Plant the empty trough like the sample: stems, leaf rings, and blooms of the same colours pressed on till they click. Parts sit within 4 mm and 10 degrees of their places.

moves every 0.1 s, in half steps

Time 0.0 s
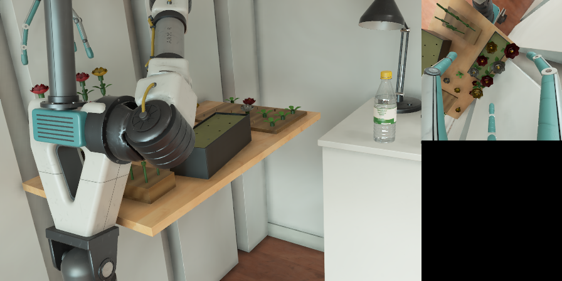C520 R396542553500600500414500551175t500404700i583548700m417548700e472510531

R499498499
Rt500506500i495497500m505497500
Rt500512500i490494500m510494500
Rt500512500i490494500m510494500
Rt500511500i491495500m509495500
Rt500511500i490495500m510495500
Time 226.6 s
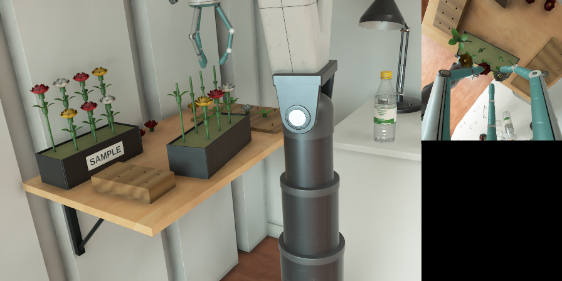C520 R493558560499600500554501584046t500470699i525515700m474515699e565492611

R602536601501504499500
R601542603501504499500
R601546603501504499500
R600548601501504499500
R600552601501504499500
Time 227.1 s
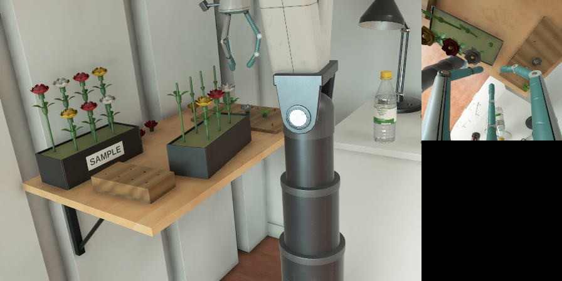C520 R512566580500600500556501583046t500470699i525515700m474515699e598492601

R598554600501504499500e622492428
R597558598501504499500
R595562597500504500500
R594566596501504501500
R594572596501504501500e557492449
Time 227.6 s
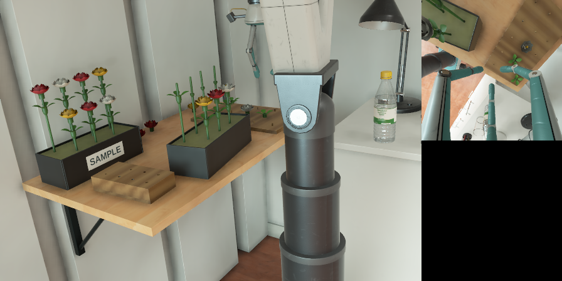C520 R531578600500600499558501581046t500470699i525515700m474515699e618490589

R592576591503504500500e546498458
R590582589501504499500
R584588583501504499500
R574592573501504499500
R561594561503504500500
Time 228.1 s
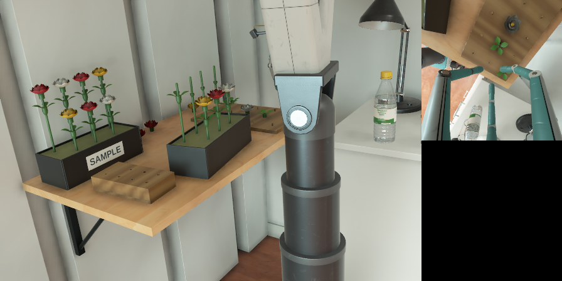C520 R548595617500600499560501580046t500470699i525515700m474515699e624489583

R542580543
R525560524
R513536510e492510509
R504516501
hold
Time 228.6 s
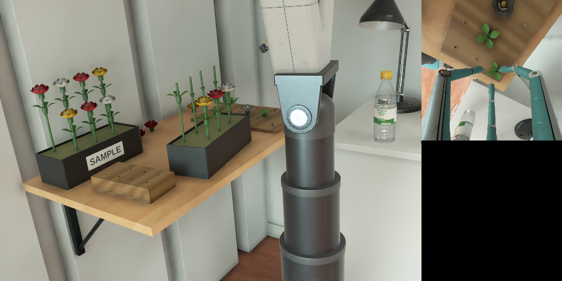C520 R554607623500600500561500579046t500470699i525515700m474515699e622490585

R500500497500502500500
hold
hold
R497504497
R496512499
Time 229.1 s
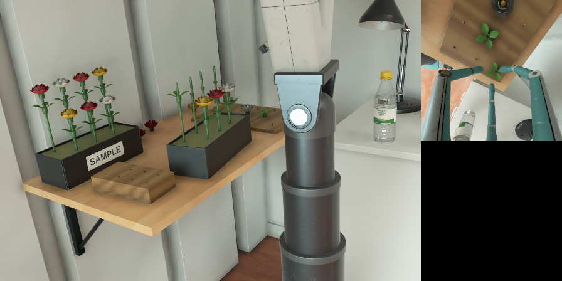C520 R554607623500600500562500578046t500470699i525515700m474515699e622490585

R496528499
R496542499
R497546497
R497544497
R500536497
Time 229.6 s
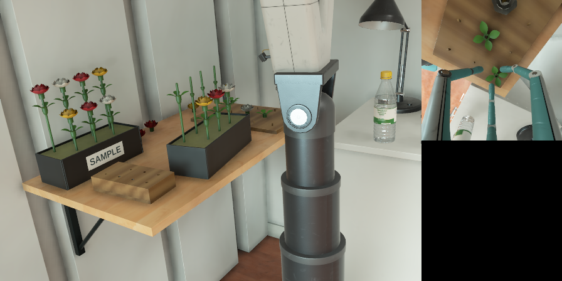C520 R553614623500600500562500578046t500470699i525515700m474515699e618491588

R500526497t500502500i497498500m502499500
R501516499t500504500i495497500m504498500
Rt500504500m504498500
R503500500t500504500i495497500m504498500
R503498500t500504500i495497500m504498500
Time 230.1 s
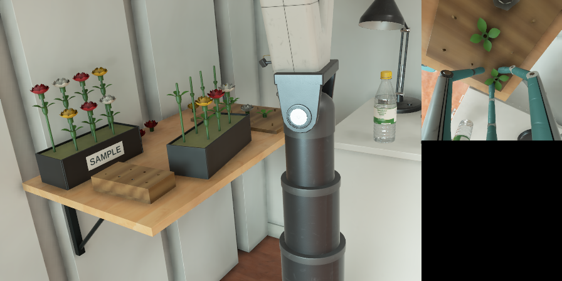C520 R553618624500600500562500578036t500475699i520512700m479512699e617492590

R504496501t500504500m504498500
R504498501t500504500i495497500m504498500
R504498501t500504500i496497500m504498500
Rt500504500i495497500m504498500
R503496500t500504500i495497500m504498500
